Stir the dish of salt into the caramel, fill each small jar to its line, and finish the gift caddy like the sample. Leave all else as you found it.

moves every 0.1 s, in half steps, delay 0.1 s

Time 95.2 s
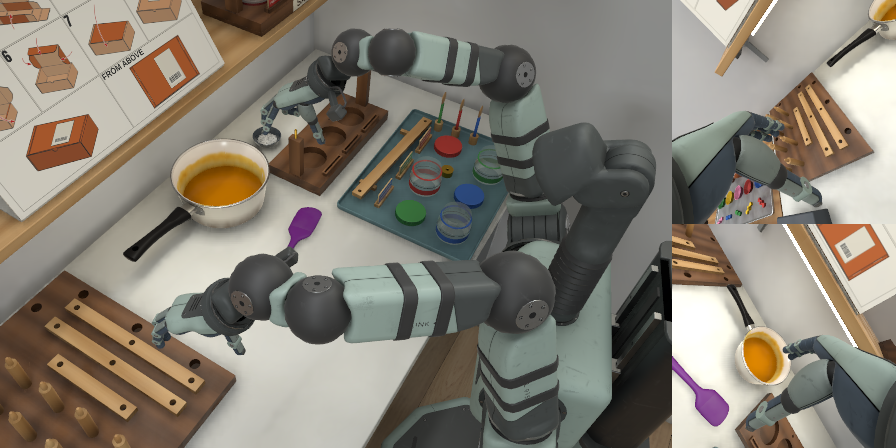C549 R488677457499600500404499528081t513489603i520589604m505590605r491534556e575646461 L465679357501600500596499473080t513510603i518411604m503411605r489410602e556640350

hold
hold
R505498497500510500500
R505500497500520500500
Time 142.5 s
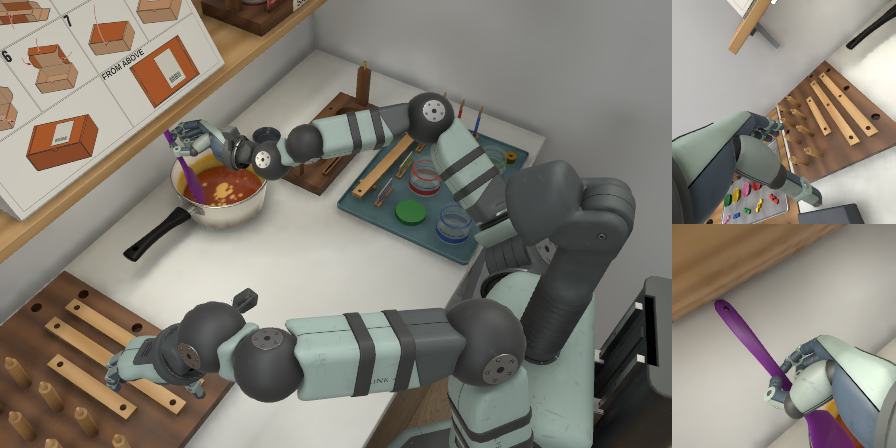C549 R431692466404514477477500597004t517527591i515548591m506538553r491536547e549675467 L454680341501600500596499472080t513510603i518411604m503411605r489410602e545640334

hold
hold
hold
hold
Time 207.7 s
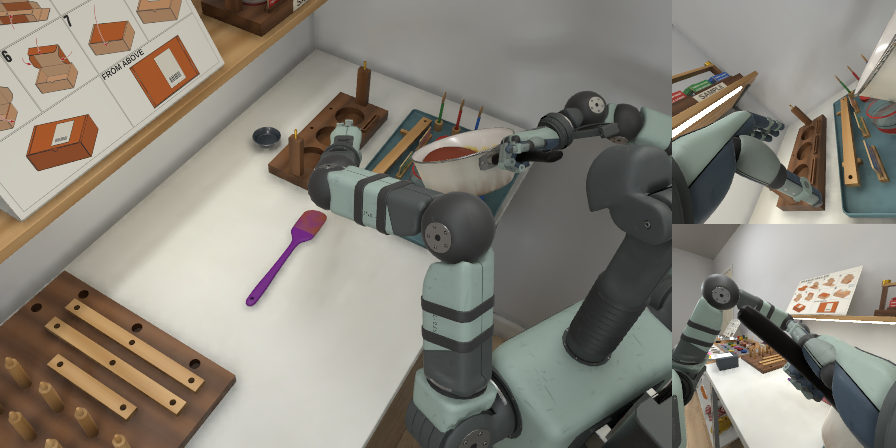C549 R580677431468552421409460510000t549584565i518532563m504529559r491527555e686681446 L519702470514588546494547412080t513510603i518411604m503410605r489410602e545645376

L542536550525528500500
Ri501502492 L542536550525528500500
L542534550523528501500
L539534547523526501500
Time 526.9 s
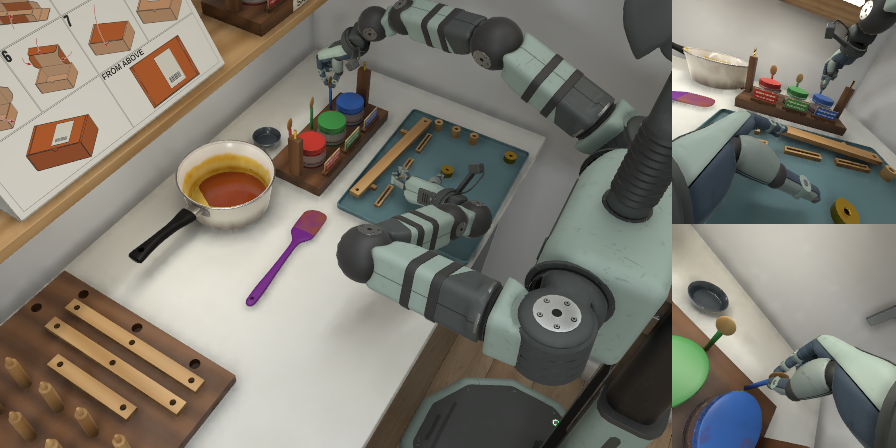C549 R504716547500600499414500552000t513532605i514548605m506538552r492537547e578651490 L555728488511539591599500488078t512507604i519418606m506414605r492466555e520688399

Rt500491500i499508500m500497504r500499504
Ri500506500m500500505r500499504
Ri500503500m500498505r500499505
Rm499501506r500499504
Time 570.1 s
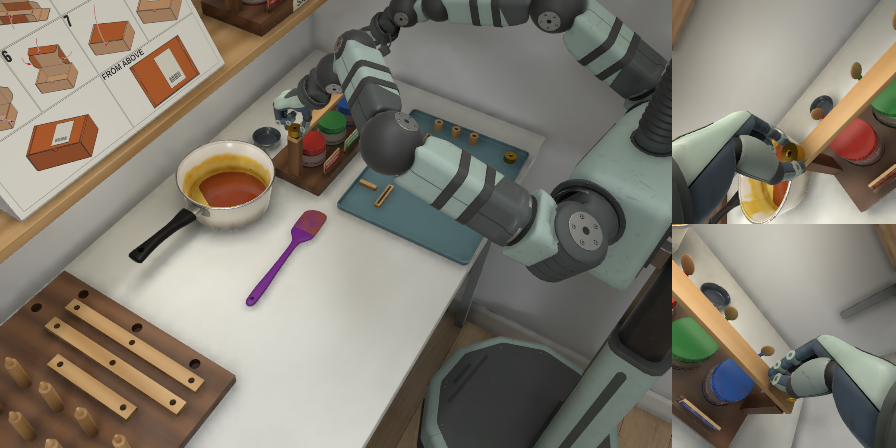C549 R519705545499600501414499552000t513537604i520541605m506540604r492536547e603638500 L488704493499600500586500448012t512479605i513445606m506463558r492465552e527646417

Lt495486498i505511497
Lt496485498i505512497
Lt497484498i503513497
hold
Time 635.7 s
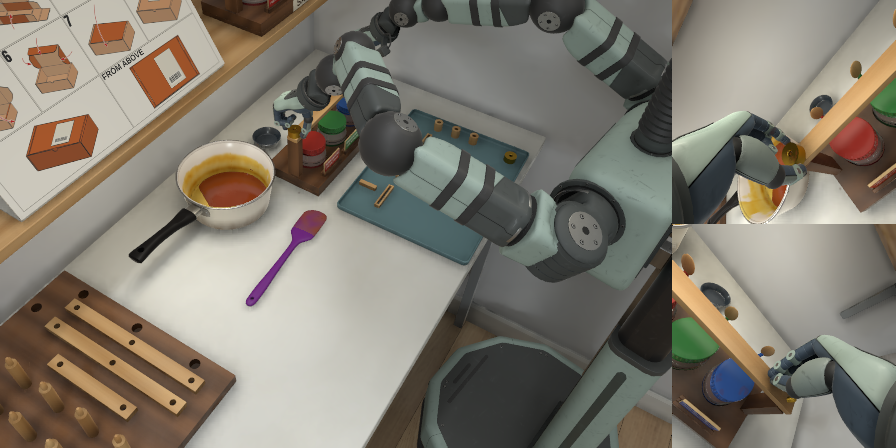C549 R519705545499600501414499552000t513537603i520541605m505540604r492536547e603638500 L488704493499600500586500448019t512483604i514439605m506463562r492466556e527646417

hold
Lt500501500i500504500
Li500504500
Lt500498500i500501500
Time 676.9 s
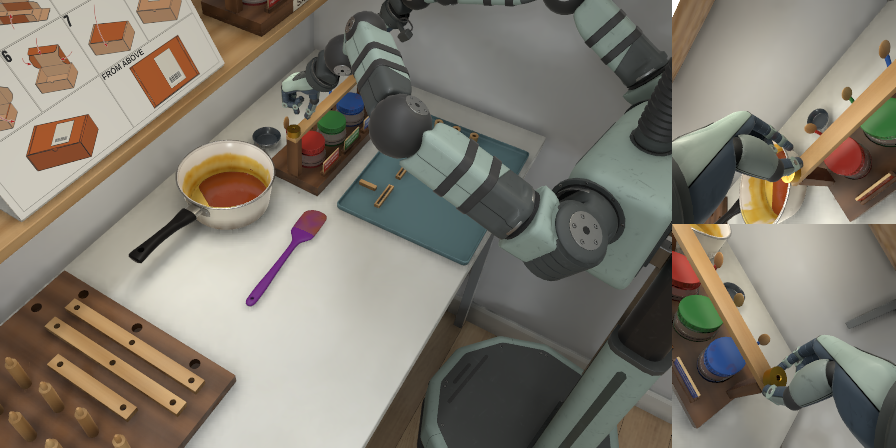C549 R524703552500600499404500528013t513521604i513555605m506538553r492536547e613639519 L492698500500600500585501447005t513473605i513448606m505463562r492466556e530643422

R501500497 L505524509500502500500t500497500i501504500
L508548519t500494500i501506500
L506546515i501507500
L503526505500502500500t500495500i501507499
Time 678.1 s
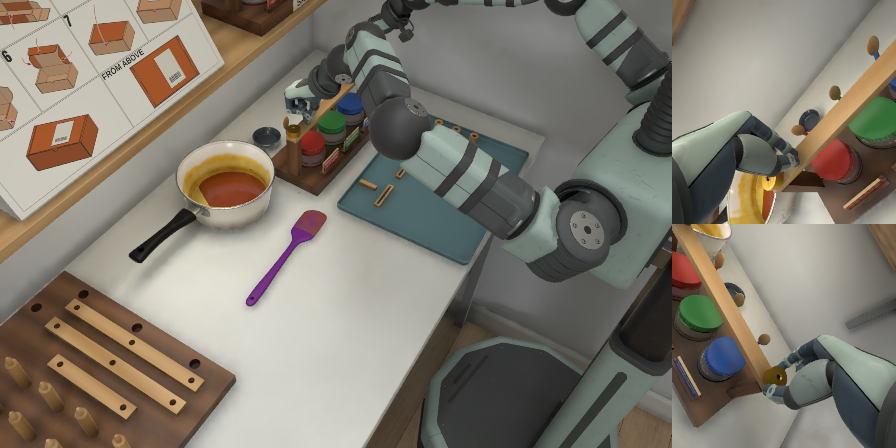C549 R524703552500600499404500528012t513522604i513556605m506538553r492536547e613640519 L493705503500600501584501446000t510468605i515463604m506463559r492466553e530646425

Lt503493498i501498500m500500499r500499499
L496512497t504482493i503511494m500500499r500499499
Lm500500498r500500498
L498512496i503511495r500500498
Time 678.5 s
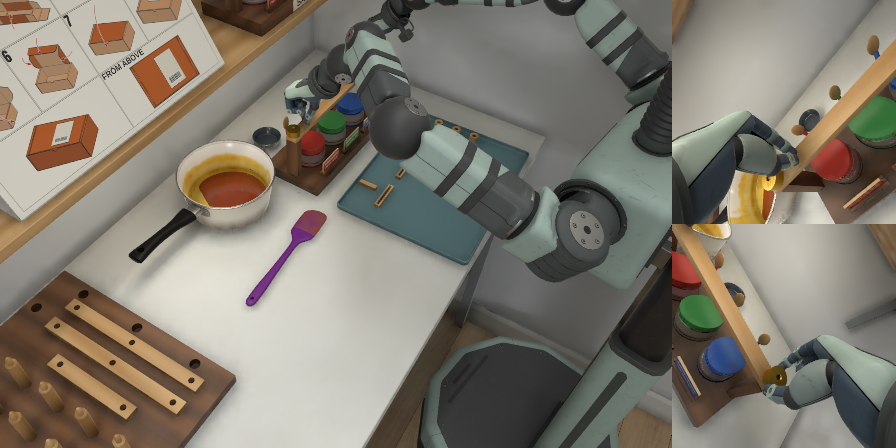C549 R524703552500600499404500528012t513522604i513556605m506538553r492536547e613640519 L493705503500600501584500446000t510467604i515460604m506463557r492465551e530646425

Lt504485494m500500498r500500498
Lt504486494m500500498r500499498
Lt504487494i502510495m500500498r500499498
Li503508496m500499498
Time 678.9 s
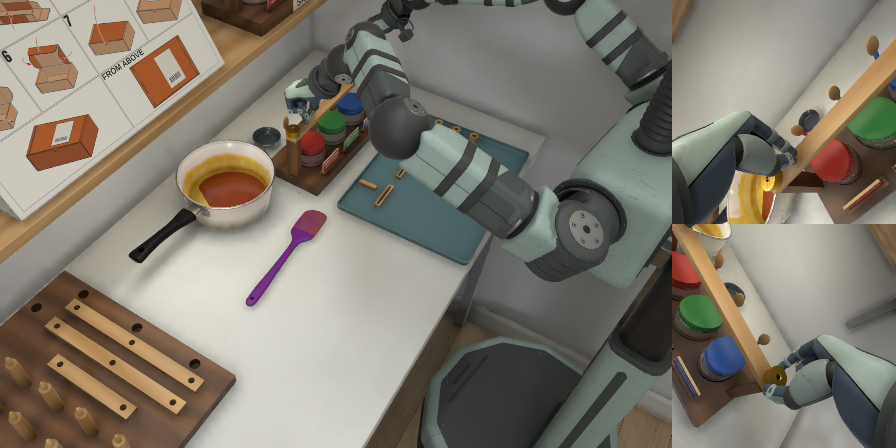C549 R524703552500600499404500528012t513522604i513556605m506538553r492536547e613640519 L493705503500600501584501446000t509465603i515460604m506463554r492465549e530646425

Rt501505499i501495499m500500501r500500501 Lt504487495i502510495r500499498
Rt500496500i500504500m500500502 Li501509496
Rt499496500i501505500r500499502 Lt504493498i498505498
Rt494498500i506504500m500500502r500499502 Li501506498
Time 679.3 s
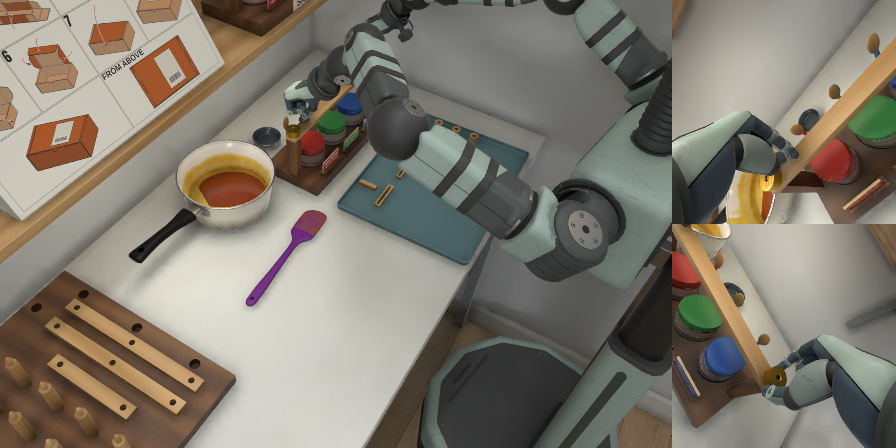C549 R524703552500600499404500528014t513521605i513557605m506538554r492536548e613640519 L493706503500600501584501446000t508458600i516465602m506462553r492464547e530646425

Rt488502500i511499500m500500502r500499502 Lt506494499
Rt486506500i514494500r500500502
Rt489508500i510493500m500500502
Rt497509500i503492500 Lt506502502i499497501m500501502r500501502
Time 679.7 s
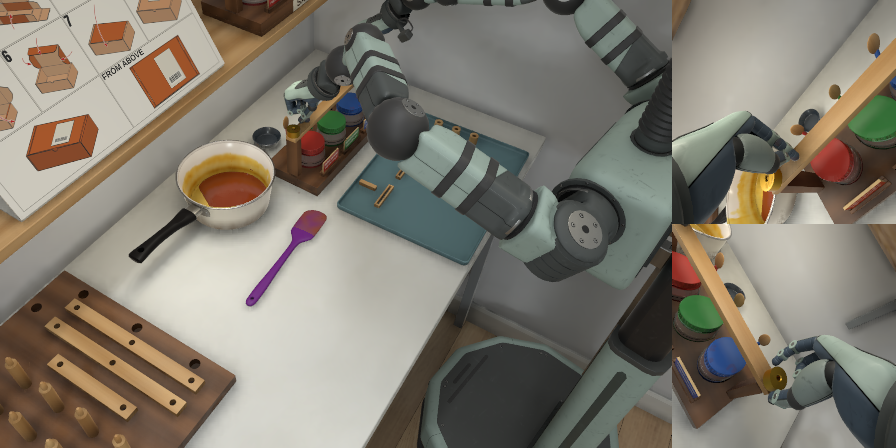C549 R524703552500600499404500528013t500521605i526557605m505538556r492535551e613639519 L493705503500600501584501446000t507457601i516467602m506462553r492464546e530646425

Rt504510499i496490498r500500501 Lt506503503i499496502m500501504r500501504
Rt508511499i493489497 Lm500501505r500502505
Rt509507500i495493498m500500501 Lt507493498i501506497m500501501r500500501
Rt509506500i495494498 Lt506507503i499493503m500500501
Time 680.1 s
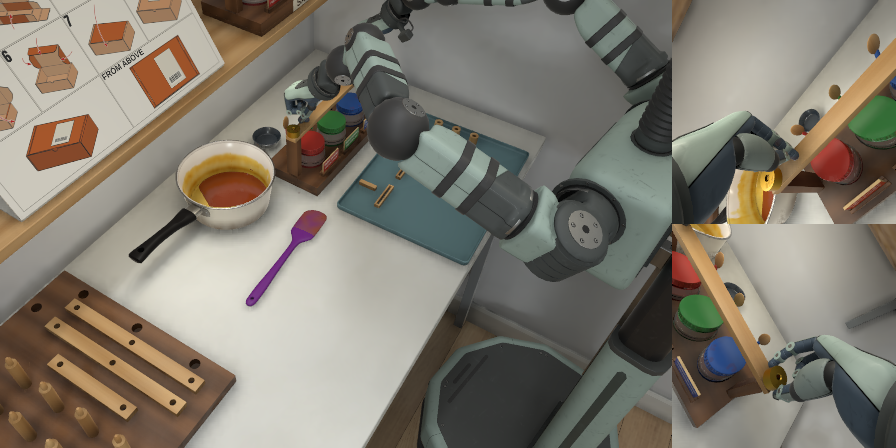C549 R524703552500600499404500528004t499528605i526550605m505538557r492535551e613639519 L493705503499600501584501446000t507456601i515465602m506463555r492465550e530646425

Rt510506499i495494498 Lm500501503r500500501
Rt510506498i494494497 Lt507493498i501507497r500501503
Rt511507498i494494497r500500501 Lm500500501r500500501
Rt512508497i494494497 Lt505506503i498493502m500500498r500499498
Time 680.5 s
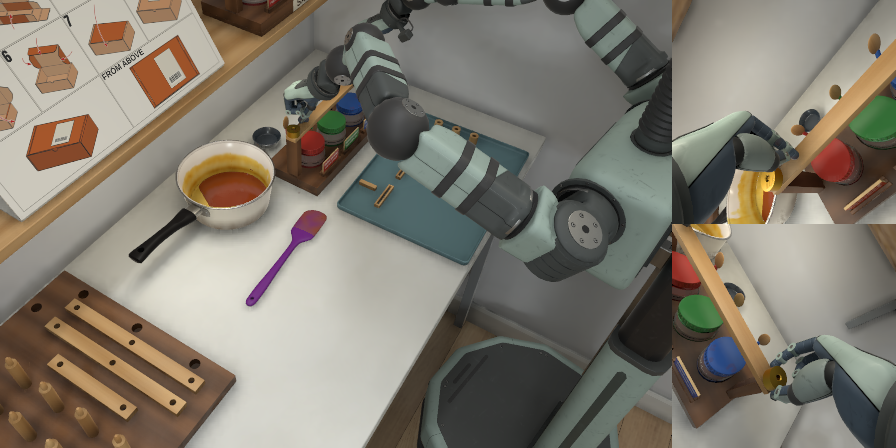C549 R524703552500600499404500528008t502525605i522552605m505538558r492535552e613639519 L493705503499600501584501446000t507457601i516465603m505463558r492466552e530646425

Rt512509497i494493497 Lm500500501r500500499
Rt511510497i494492497 Li499493503m500501503r500501502
Rt509511498i496491498 Lt507492497i501508497m500501501r500501501
Rt505510498i498492498 Lm500500498r500499498
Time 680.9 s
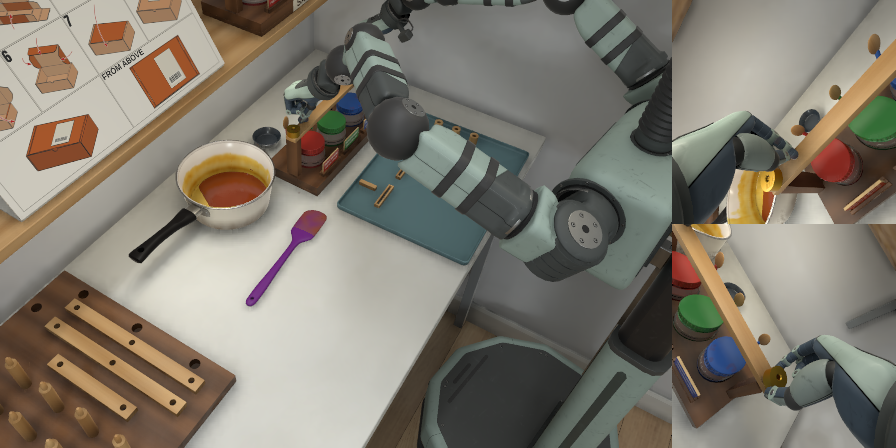C549 R524704552500600499404500528013t510521605i514555605m505538558r492535553e613640519 L493705503499600501584501446000t507457602i515464603m505463558r492466552e530646425

Rt503504499i499498499 Lt507493498i501507497r500500498
Rt502498500i499504500 Lt505507503i498493503m500500501r500499500
Rt502496500i499505500 Lm500501503r500501503
Lm500501504r500501504
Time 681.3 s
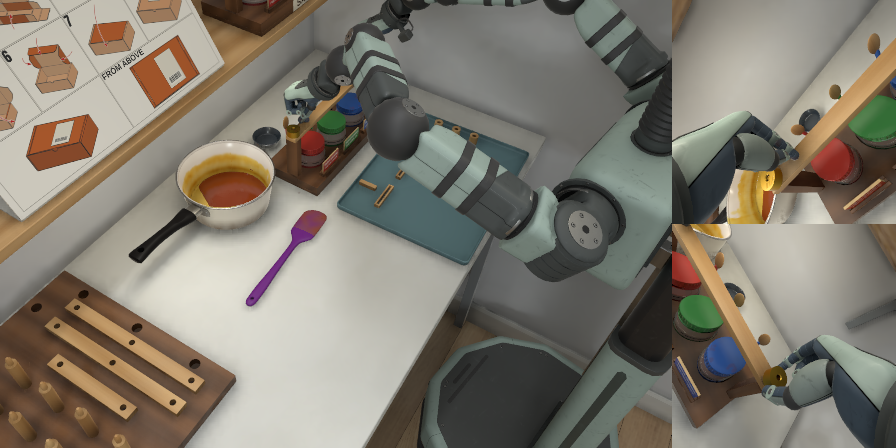C549 R524703552500600499404500528015t513520605i512558605m506538558r492535553e613640519 L493705503499600501584501446000t507457602i515465603m505463557r492465550e530646425

Ri500502500 Lm500501504
Rt499499500i501501500 Lr500500502
Lr500500502
Ri500500501m500500501 Lm500500502
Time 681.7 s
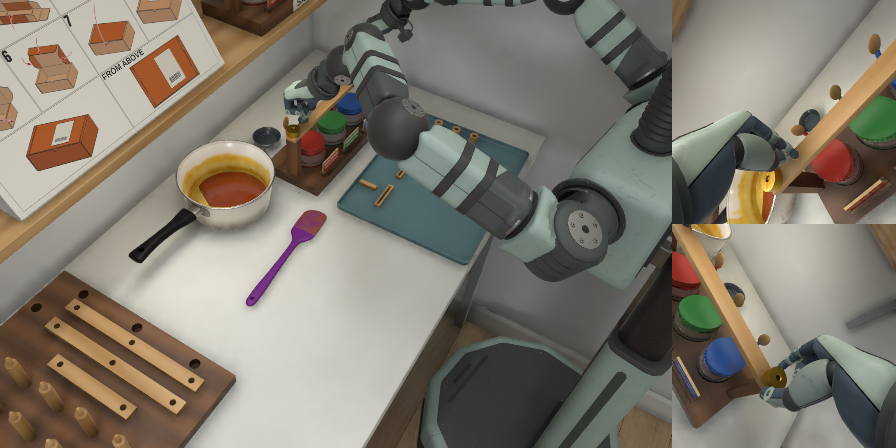C549 R524703552500600499404500528019t514517605i512561605m506538558r492535553e613639519 L493705503499600501584501446000t507457602i515464603m505464560r492466554e530646425

Rm500499504r500499502
Rr500499503
hold
Rt499503499i500495499
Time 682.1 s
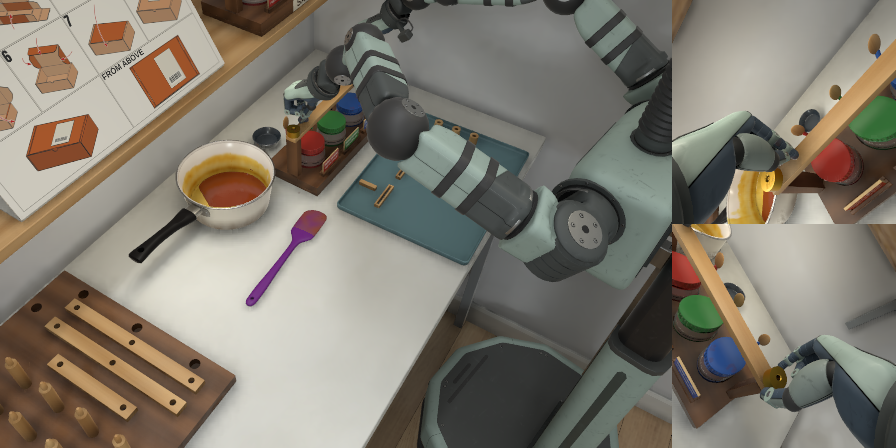C549 R524703552500600499404500528019t513517605i512561606m506537562r492534555e613639519 L493705503499600501584501446000t507457602i515464603m505464561r492466555e530646425

Rt499506499i500492499
Rt500506500
Rt500501500i501495500
Rt500502499i501496499
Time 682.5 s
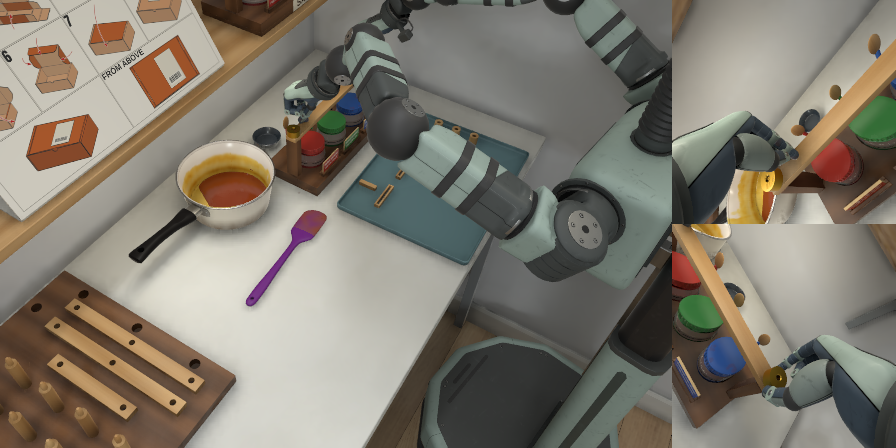C549 R524703552500600499404500528014t513520605i512556606m506537562r492534555e613639519 L493705503499600501584501446000t507457602i515464603m505464561r492466555e530646425

Rt500507498i501492498m500500498r500500498
Rt501508498m500500497
Rt500509499i501491498r500500497
Rm500500497
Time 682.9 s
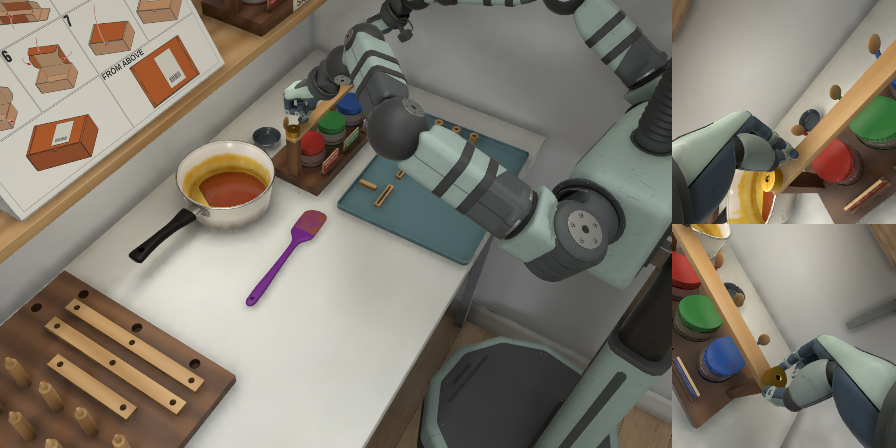C549 R524703552500600499404500528013t513520604i512555605m506537560r492534554e613639519 L493705503499600501584501446000t507457602i515464603m505464561r492466555e530646425

Rr500500498
Rm500500497r500500498
hold
Rm500500497r500500498
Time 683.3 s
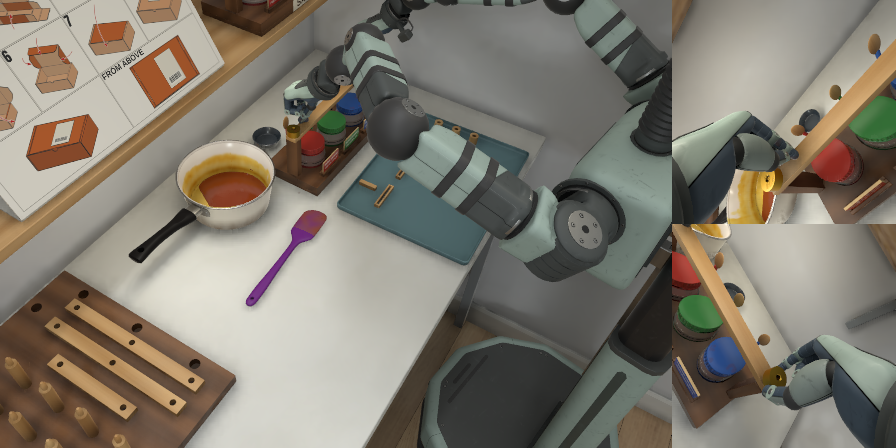C549 R524703552500600499404500528013t513521605i512555606m506537557r492534551e613639519 L493705503499600501584501446000t507457602i515464603m505464561r492466555e530646425

hold
Rm500500498r500500498
hold
Rm500501498r500501498
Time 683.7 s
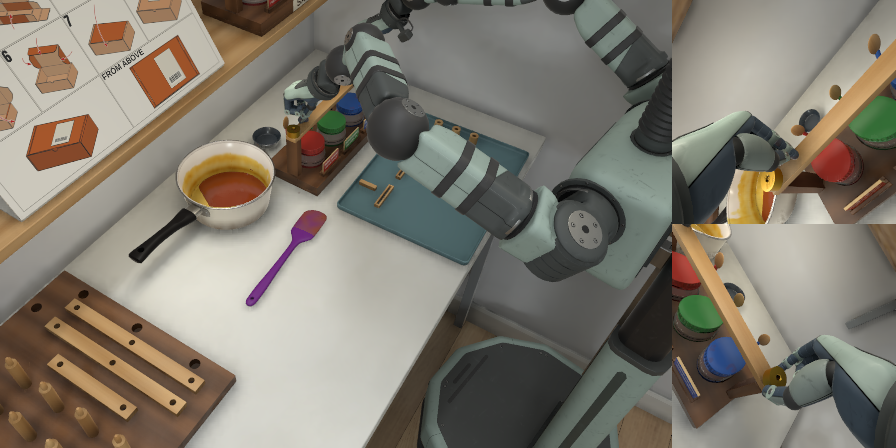C549 R524703552500600499404500528013t513521605i512555606m506537555r492534550e613639519 L493705503499600501584501446000t507457602i515464603m505464561r492466555e530646425

hold
hold
hold
Rt501504499i501496499m500500501r500500501
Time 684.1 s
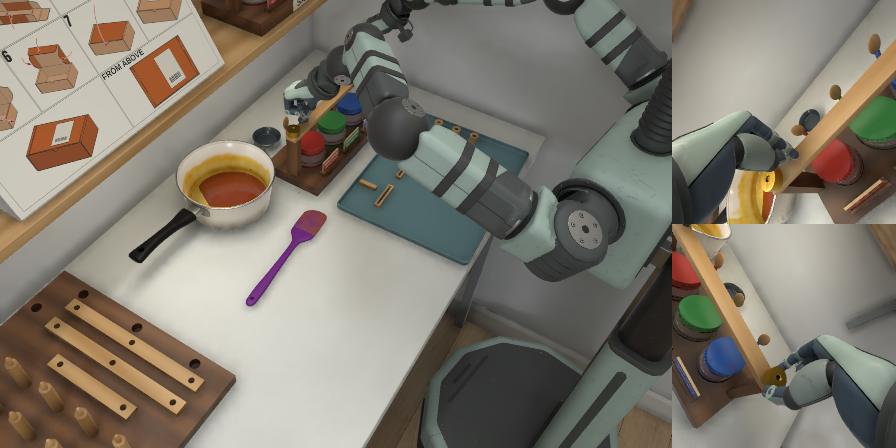C549 R524703552500600499404500528013t513521605i512555606m506538553r492535548e613639519 L493705503499600501584501446000t507457602i515464603m505464561r492466555e530646425

Rt500496500i500504500m500500502r500499502
Rt498495500i501505500m500500503r500499503
Rt493497500i506503500
Rt488502500i512498500m500500502r500500502
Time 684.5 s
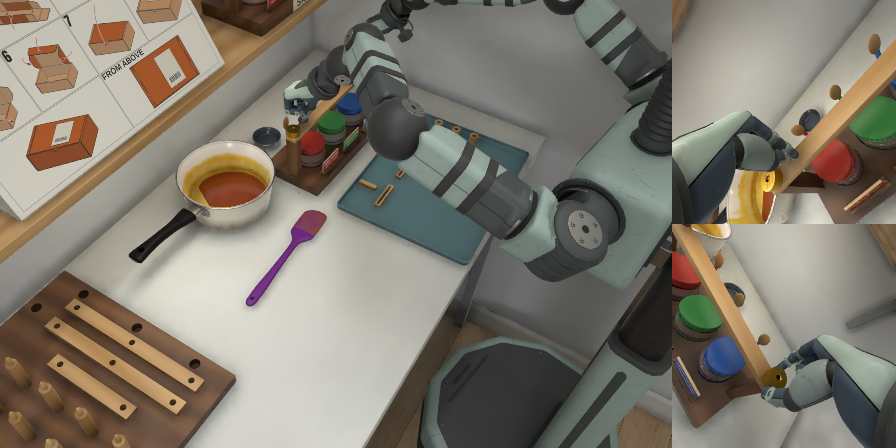C549 R524703552500600499404500528018t512517605i513559606m506538555r492534550e613639519 L493705503499600501584501446000t507457602i515464603m505464561r492466555e530646425

Rt485506500i514494500
Rt490508500i510493500m500499502r500500501
Rt498509500i503492499r500500501
Rt505511499i496490498m500500501
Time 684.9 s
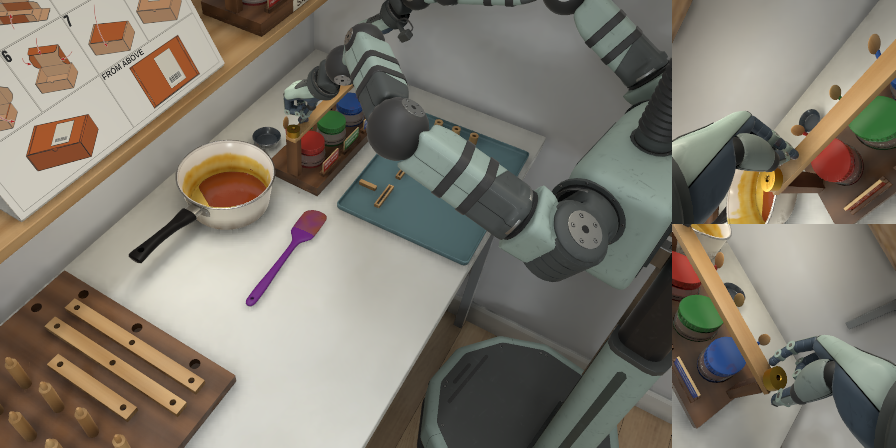C549 R524703552500600499404500528010t497522605i528554606m506537557r492534551e613639519 L493705503499600501584501446000t507457602i515464603m505464561r492466555e530646425

Rt508511499i493489497r500500501
Rt509506500i495492498m500500501
Ri495493498
Rt509505500i495494498
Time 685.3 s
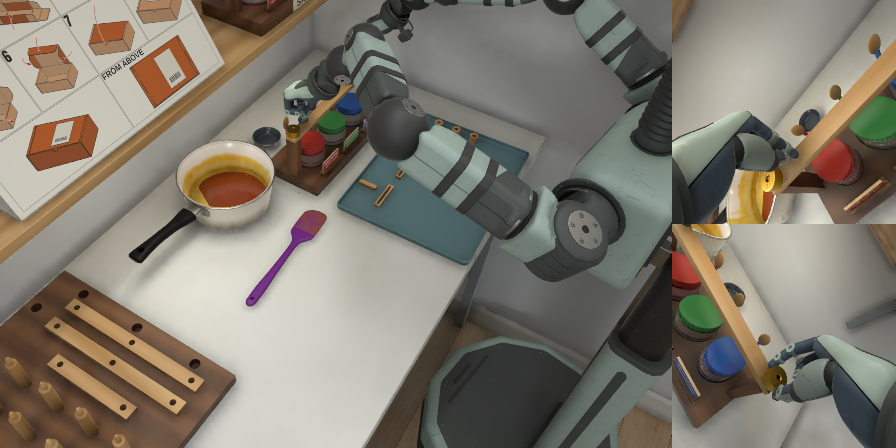C549 R524704552500600499404500528004t500527605i525550605m506537558r492534552e613639519 L493705503499600501584501446000t507457602i515464603m505464561r492466555e530646425

Rt510505499i494494498
Rt511506498i494494497r500500501
Rt511507498i493493497
Rt511508498i494493497
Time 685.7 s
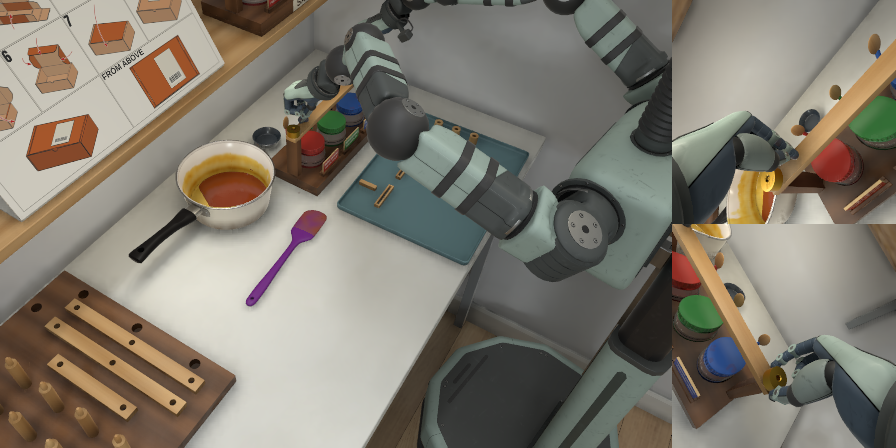C549 R524703552500600499404500528009t503523605i522552606m506537558r492534553e613639519 L493705503499600501584501446000t507457602i515464603m505464561r492466555e530646425

Rt510509497i494492497
hold
Rt504499500i497501500
Rt502496500i499504500
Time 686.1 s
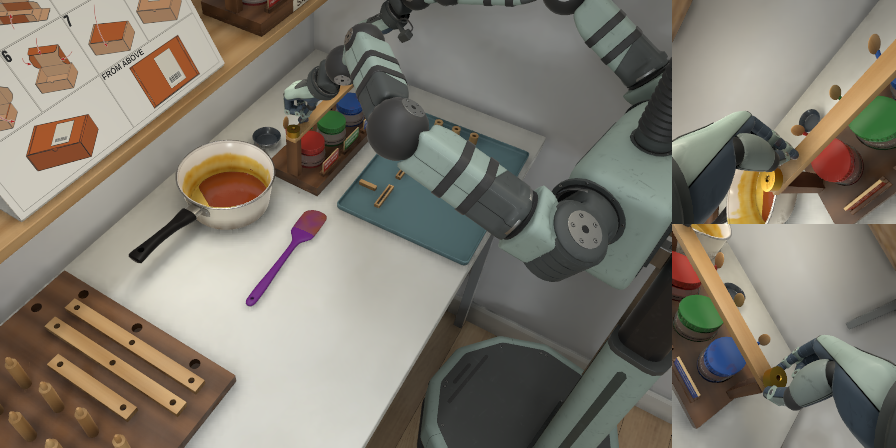C549 R524704552500600499404500528013t511521605i514555606m506537558r492534553e613639519 L493705503499600501584501446000t507457602i515464603m505464561r492466555e530646425

Rt501496500i500505500
Rt496497500i504503500
Rt490501500i510499500
Rt486505500i514495500
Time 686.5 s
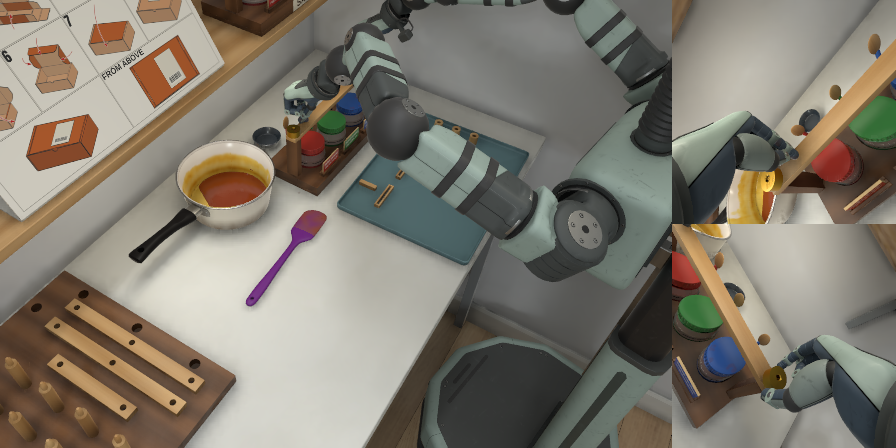C549 R524703552500600499404500528019t512517605i514560606m506537558r492534553e613639519 L493705503499600501584501446000t507457602i515464603m505464561r492466555e530646425

Rt487507500i512493500
Rt494508500i505492500
Rt502510500i498491499
Rt508512499i494489497
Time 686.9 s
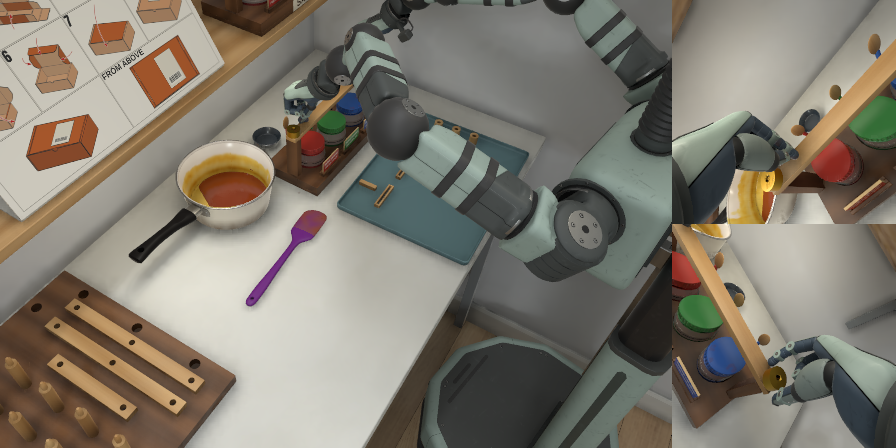C549 R524703552500600499404500528009t497523605i528552606m506537558r492534553e613639519 L493705503499600501584501446000t507457602i515464603m505464561r492466555e530646425

Rt509507500i494492498
Rt509506500
Rt509505499
Rt509506499i494494497
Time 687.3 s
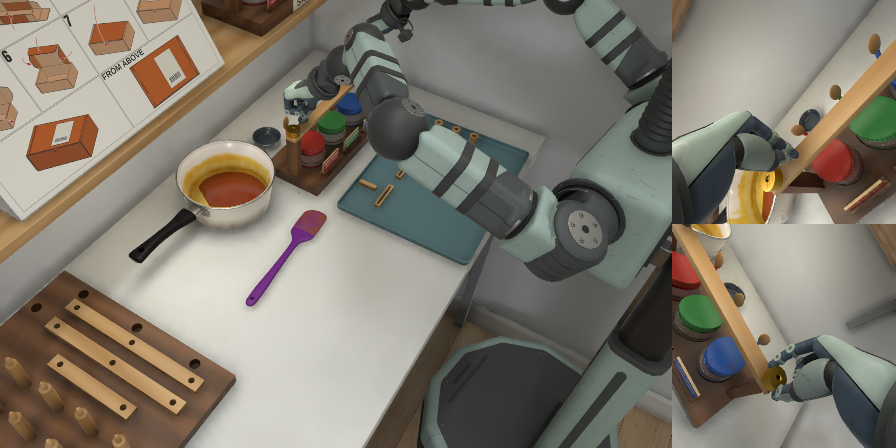C549 R524703552500600499404500528005t500526605i525550606m506537558r492534553e613639519 L493705503499600501584501446000t507457602i515464603m505464561r492466555e530646425

Rt510506499i494494497
Rt511506498i493494496
Rt511508498i494493497
Rt511509497i495492497
